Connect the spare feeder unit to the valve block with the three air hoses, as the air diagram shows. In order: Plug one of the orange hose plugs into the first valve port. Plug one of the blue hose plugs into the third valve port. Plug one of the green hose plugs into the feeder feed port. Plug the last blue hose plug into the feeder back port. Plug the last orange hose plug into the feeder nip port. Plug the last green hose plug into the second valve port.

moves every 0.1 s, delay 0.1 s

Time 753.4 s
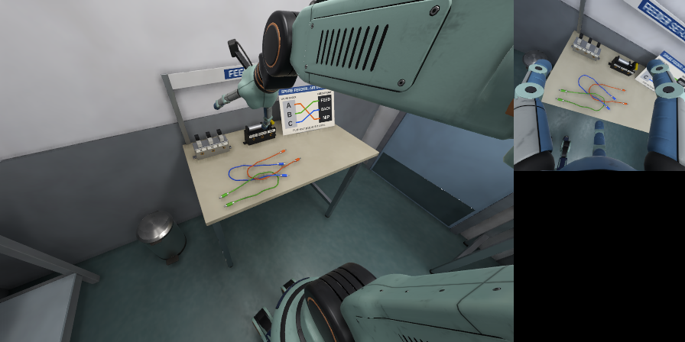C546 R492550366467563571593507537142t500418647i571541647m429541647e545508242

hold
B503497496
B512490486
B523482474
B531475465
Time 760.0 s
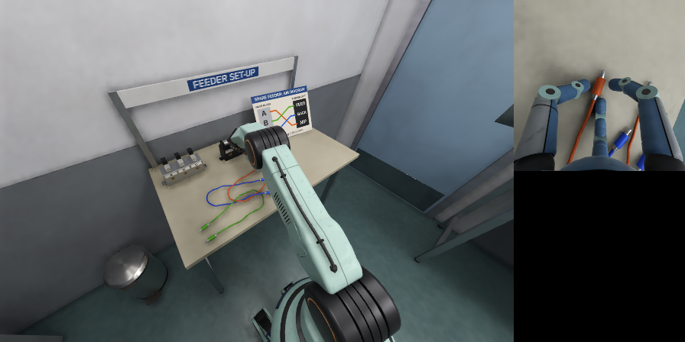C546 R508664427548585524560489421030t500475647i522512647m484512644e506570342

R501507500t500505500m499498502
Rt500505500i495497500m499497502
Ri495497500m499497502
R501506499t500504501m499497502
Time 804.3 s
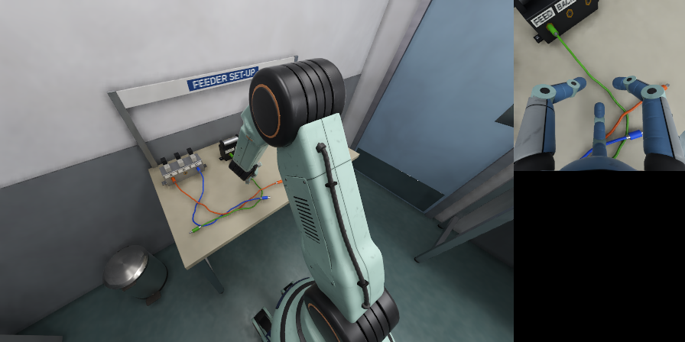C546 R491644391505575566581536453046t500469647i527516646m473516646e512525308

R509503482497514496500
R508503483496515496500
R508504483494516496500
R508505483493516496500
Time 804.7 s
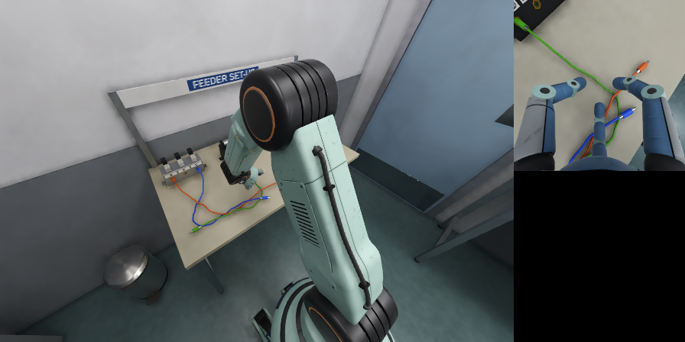C546 R495645383523577559570529435046t500469647i527516646m473516646e509525306

R508505483492516497500
R508506484491517498500
R508507486490517499500
R507508487489516500500
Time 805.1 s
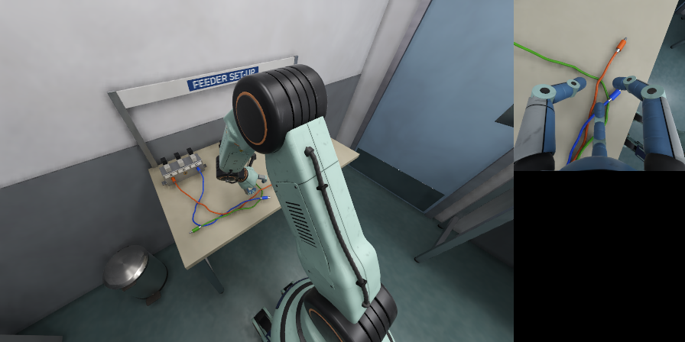C546 R499648375539582542553517417046t500469647i527516646m473516646e507527307

R506508488489516501500
R506509490489516502500
R505510492489516503500
R504512494489515503500
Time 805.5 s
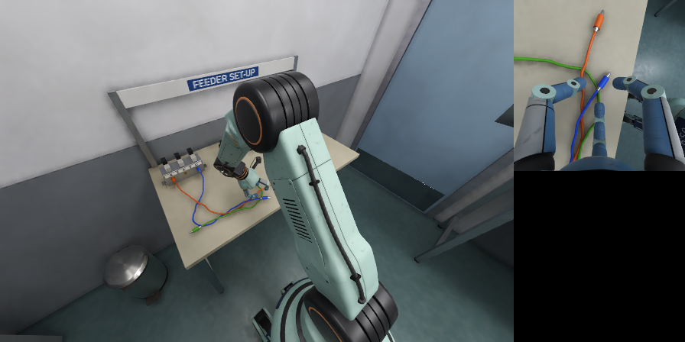C546 R502651370544588517531503405046t500469647i527516646m473516646e506530311

R503511497490513503500
R502508499493510503500
R501505499496505502500
hold
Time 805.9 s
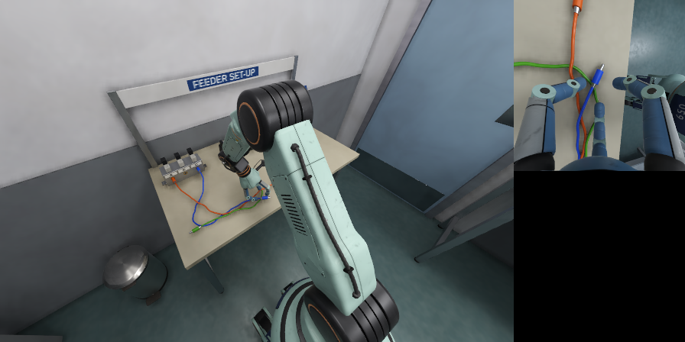C546 R503656368541591499514492401046t500469647i527516646m473516646e507535317

R500500500
hold
Rt500504500i497498500m502498500
R504503500500502500500t500505500i496498500m504498500
R509508501500503500500t500505500i496498500
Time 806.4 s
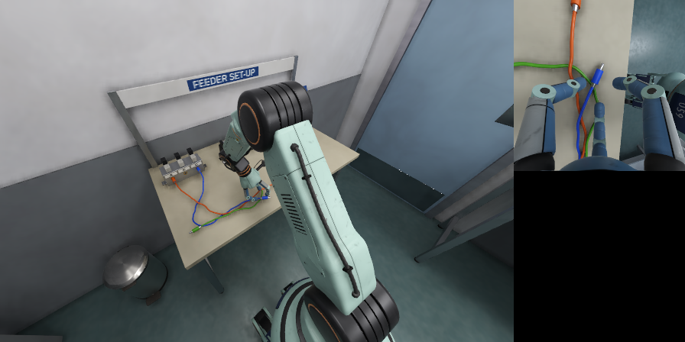C546 R503656368541591498514491401045t500470647i526516646m473516646e507535318

R512510501500504500500t500505500i496498500m504498500
R512510501500504500500i496497500m504498500
R508510501t500501500i499499500m501499500
R502511500t500505498i494496498m506496498
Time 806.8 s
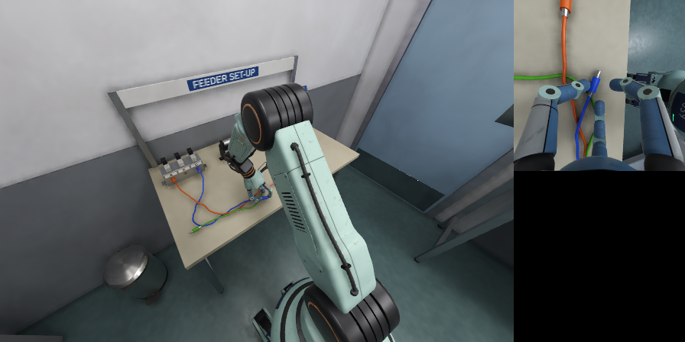C546 R507660368541591495508491401034t500476647i522513646m478513646e508537320

R500510500t500501500i499499500m501499500
R500509500t500504499i495497499m504497499
R500508500t500507497i491495496m509495496
R500507500t500498501i501501501m499500501
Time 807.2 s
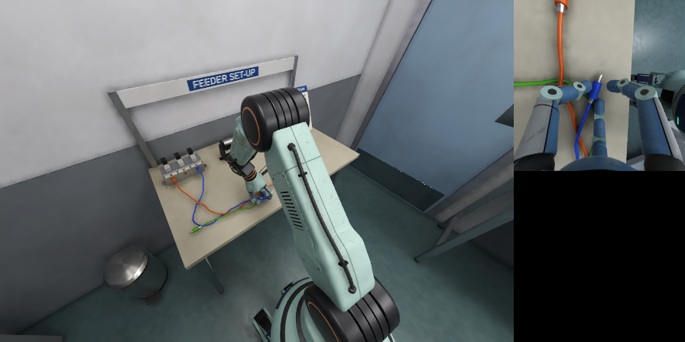C546 R508664368541591495508491401027t500479646i519511646m481511646e507540323

Rm495502503
Rt500494502m492502504
R500503500t500494502m491503504
Rt500494502m490503505
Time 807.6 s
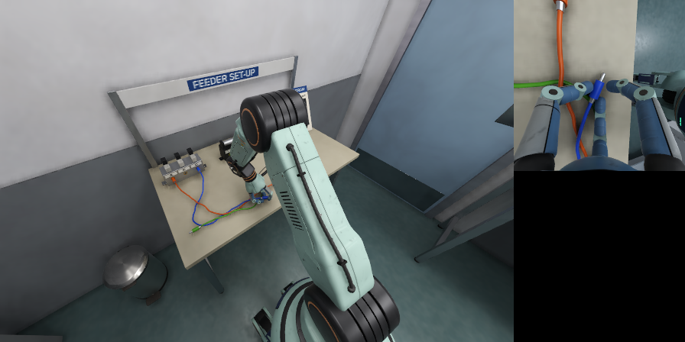C546 R508665369541591496508492401023t500480645i518511646m486510644e507540323

Rt500496502i499499500
Rt500502502i496497500m497499504
Rt500503501m499499503
R500504500t500504501i495497500m500498502
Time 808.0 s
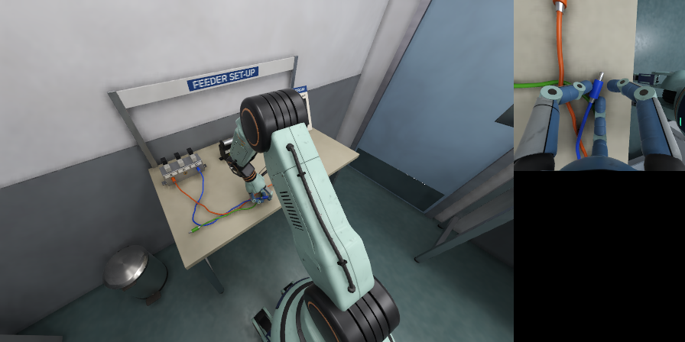C546 R508665369541591496508492401023t500479646i518511647m486510645e507540323

Rt500501500i495497500m496500501
Ri495497500
Rt500499500i495497500
Ri495497500
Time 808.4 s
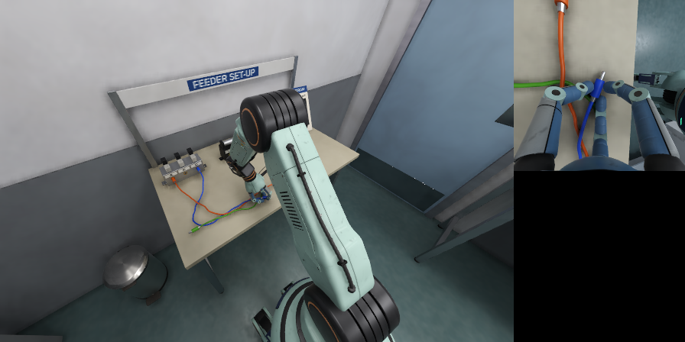C546 R508665369540591496508492401017t500482647i513507647m488510645e507540323

Rt500507497i491495495m505494498
Rt500519491i478488484m518486488
Rt500529482i468481470m530480475
R500504499t500530481i471480471m530480473
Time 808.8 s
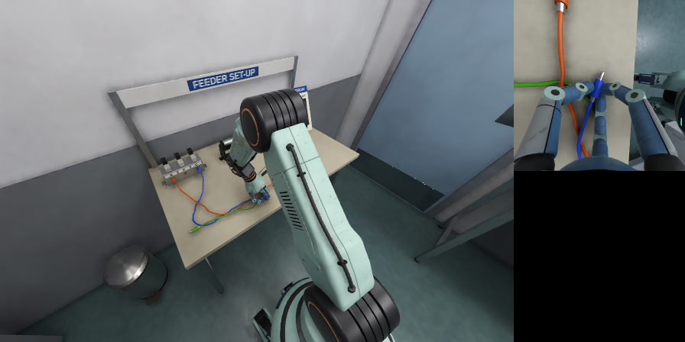C546 R508665369541591496508492401011t500482646i507506645m489509644e507540323

R499504499t500530481i473480472m527481475
R498504499t500528482
R497504499t500528483
hold
